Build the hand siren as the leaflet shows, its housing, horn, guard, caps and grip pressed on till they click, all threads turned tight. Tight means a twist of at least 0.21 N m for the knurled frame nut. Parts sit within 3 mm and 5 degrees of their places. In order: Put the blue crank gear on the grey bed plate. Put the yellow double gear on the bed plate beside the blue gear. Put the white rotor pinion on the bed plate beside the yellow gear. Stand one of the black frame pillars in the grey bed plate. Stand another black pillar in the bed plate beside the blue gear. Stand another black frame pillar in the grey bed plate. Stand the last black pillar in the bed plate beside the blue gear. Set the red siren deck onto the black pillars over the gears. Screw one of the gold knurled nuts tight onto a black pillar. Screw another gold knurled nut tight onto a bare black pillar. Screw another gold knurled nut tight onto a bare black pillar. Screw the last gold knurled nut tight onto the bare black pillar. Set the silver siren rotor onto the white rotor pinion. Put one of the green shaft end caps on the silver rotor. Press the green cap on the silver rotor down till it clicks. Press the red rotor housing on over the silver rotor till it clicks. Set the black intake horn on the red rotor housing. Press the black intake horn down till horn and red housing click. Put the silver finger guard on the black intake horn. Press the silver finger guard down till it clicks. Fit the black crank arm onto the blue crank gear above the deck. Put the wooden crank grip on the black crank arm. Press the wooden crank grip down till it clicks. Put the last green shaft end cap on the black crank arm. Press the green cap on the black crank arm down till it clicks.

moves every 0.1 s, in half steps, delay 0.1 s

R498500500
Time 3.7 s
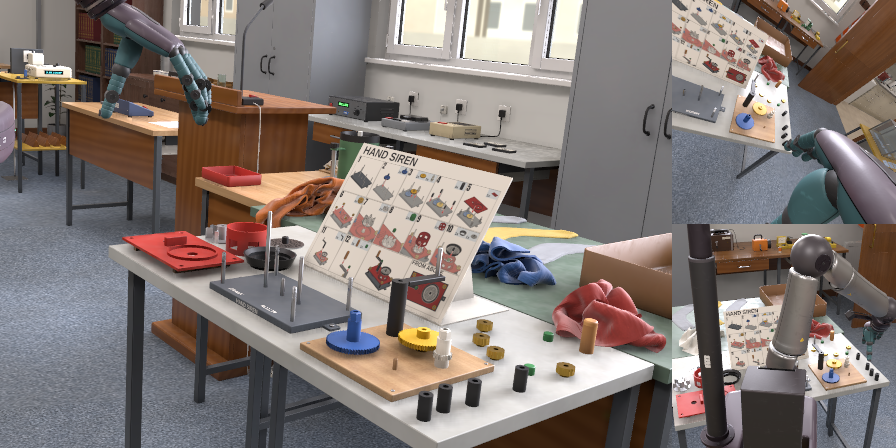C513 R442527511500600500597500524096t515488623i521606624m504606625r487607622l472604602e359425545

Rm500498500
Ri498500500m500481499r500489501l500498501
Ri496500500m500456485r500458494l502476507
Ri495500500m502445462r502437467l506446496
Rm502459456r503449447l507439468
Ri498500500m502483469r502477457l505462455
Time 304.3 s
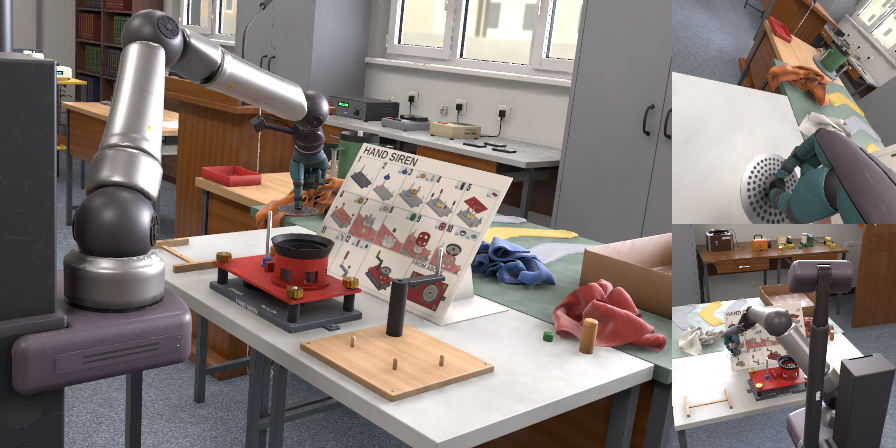C513 R487584663500600501503499600003t515534624i517559626m506545563r490543556l478542551e423502583

R513476363e498446420
R513482363e500450417
R511486362e501454413
R509490362e503458411
R507494362e503462409
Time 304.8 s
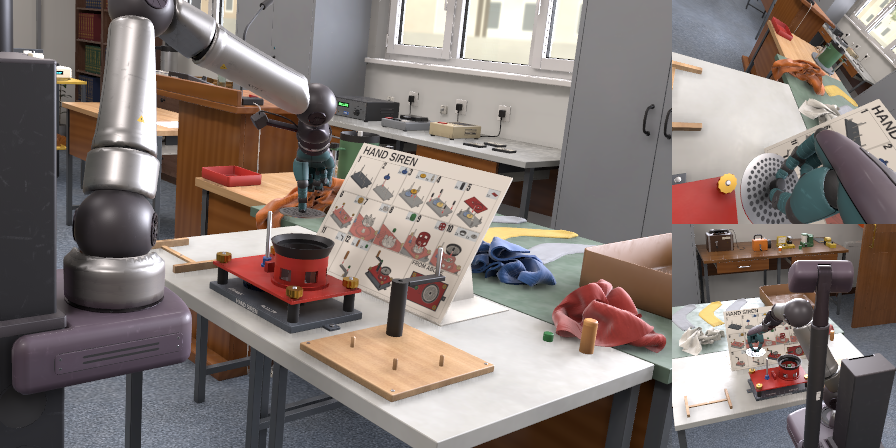C513 R489580634500600501503499600003t515534624i517559626m506545563r490543556l478542551e423491564

R505498364e505468409
R506498368e507472408
R505498382
R505500399
R503510427
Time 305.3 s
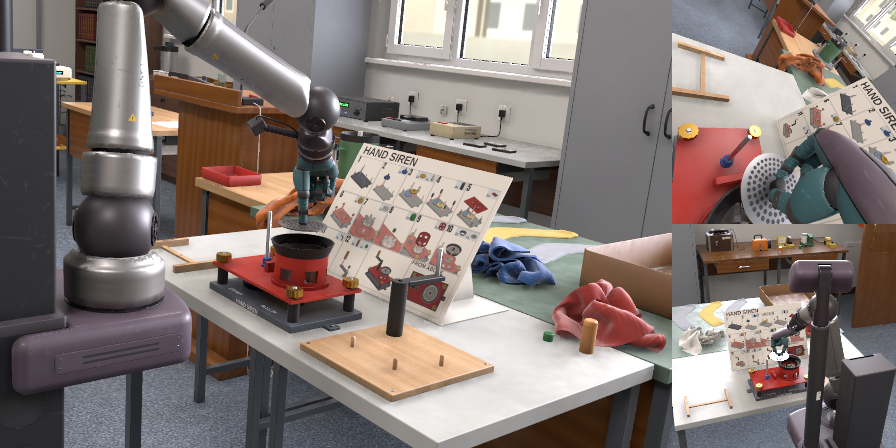C513 R491580606500600501503499600003t515534624i517559626m506545563r490543556l478542551e425485544

R502520451
R501518476t502510497i500489496m500500499r500501500
Rt502506498i500493497
Rm500500501
Ri501493498r500500501
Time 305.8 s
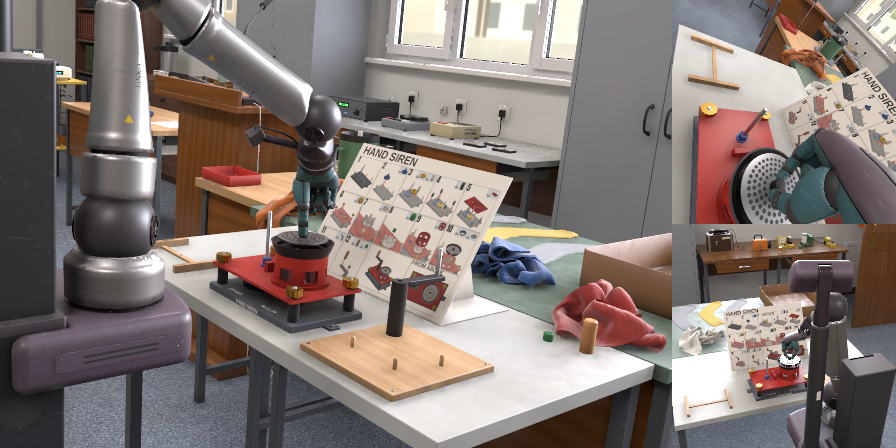C513 R491583598500600500503500600004t516533624i516559625m506545562r490543556l478542551e425484542

hold
hold
hold
hold
R500500500
Rt499507499l501499501
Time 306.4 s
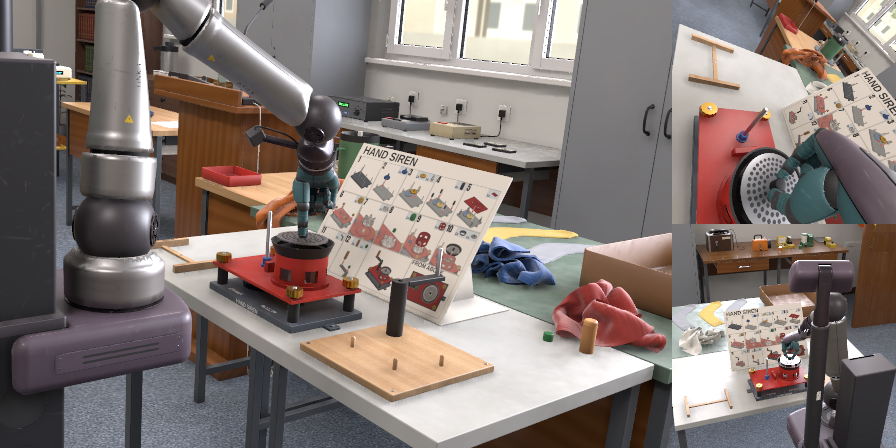C513 R491583598500600500503500600004t517533624i516559626m506545564r490543557l478542551e425484542

hold
hold
hold
hold
R498502498499500494500
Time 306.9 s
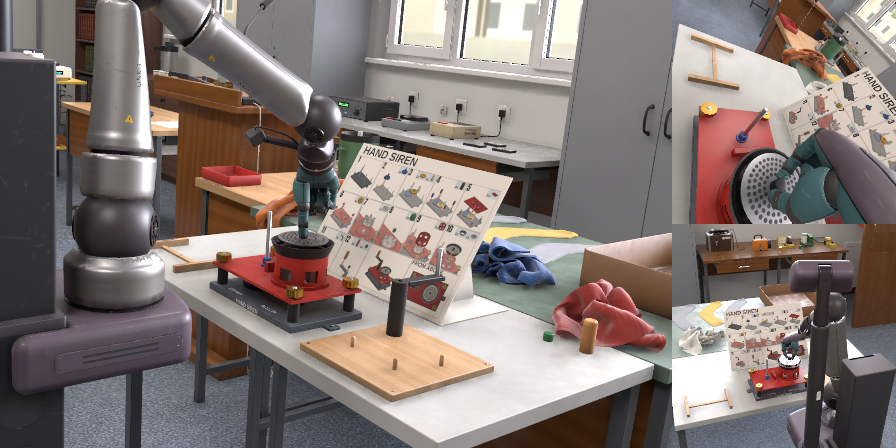C513 R491583598500600500503500600004t515533625i516559626m506545564r490543557l479541552e425484543

R498504498498500488500
R496506499496500482500
R498506498496500482500
R498508498498500486500
R498512498
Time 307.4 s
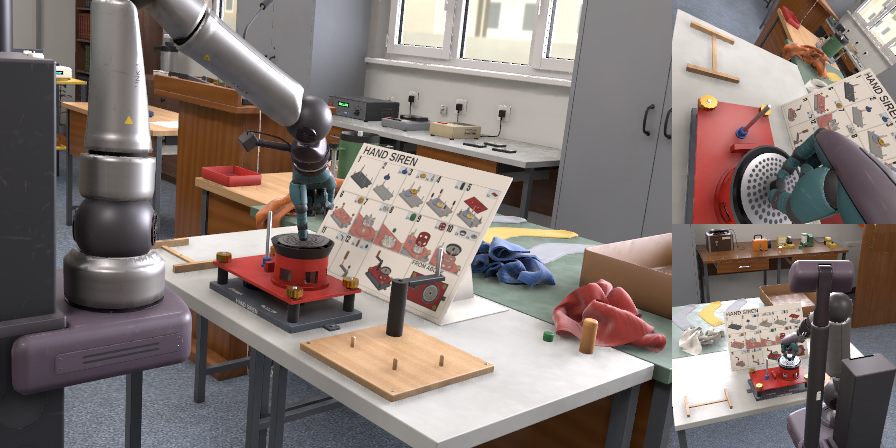C513 R491584598510600498503502600004t515533625i516559626m506545564r490543557l479541552e425484536

R496510499
R494506499
R492502499
hold
R498502498499500506500
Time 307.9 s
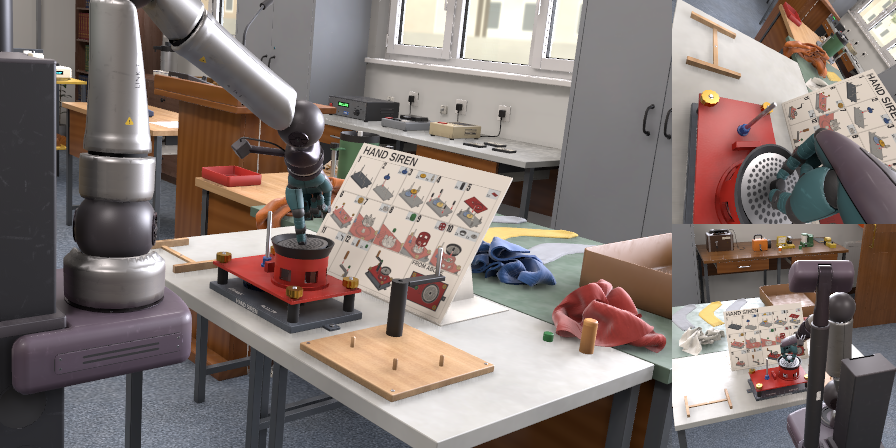C513 R490586599512599498503502600004t515533625i516559626m506545564r490543557l479541552e425484535

R502504498500500512500
R506506497500500516500e499510569
R508508499500500516500
R506504499502500512500
R504502498
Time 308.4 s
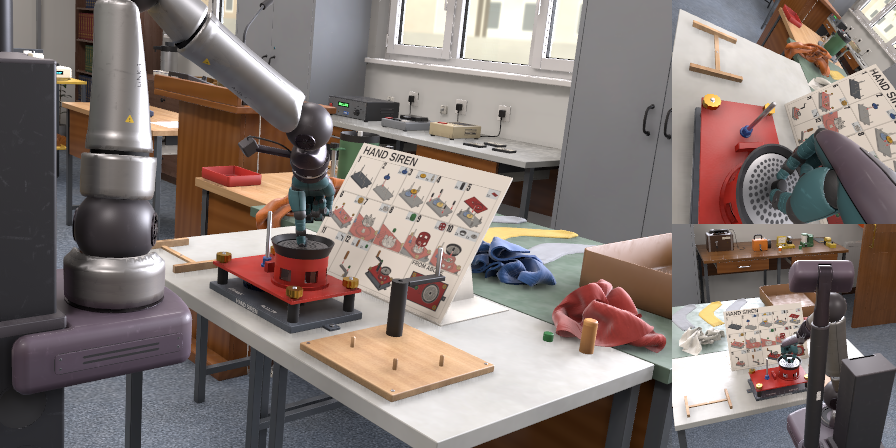C513 R491587599503600497503503600003t515533625i516559626m506545564r490543557l479541552e425485547

Rt501508497
Rt501507498
hold
Rt500505498i501495498
Rt500502500i500498500
Rt500499500i500501500
Rt500497500i499503500
Rt500495500i499505500
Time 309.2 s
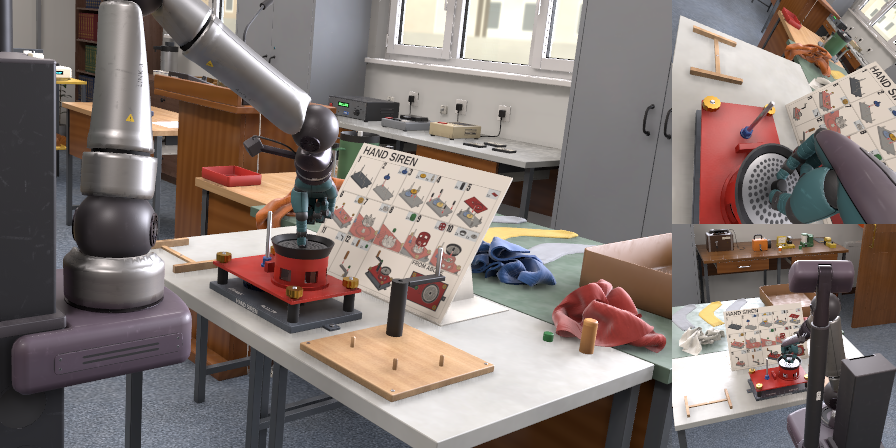C513 R491588599501600498503502600006t515532625i516561626m506545564r490543557l479541552e425485548

Rt500484499i499518499m500500502r500499502l500499503
Rt500485500i500517500m500497505r500497504
Ri500512500m500499504r500499503
Rm500500506r500500502l500500502
Rm500501506r500500502
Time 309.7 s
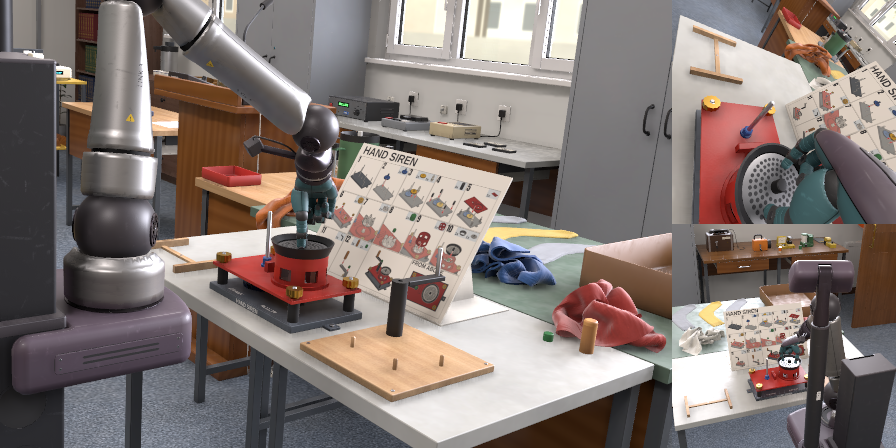C513 R491588598501600498503502600030t515516624i515578626m506543569r490541561l478540555e425485548

Rl500500502
Rr500500502
R500500498r500500502l500500502
R502504498502500500500r500500502
R503510496504500501500r500500502
R503512496l501500501
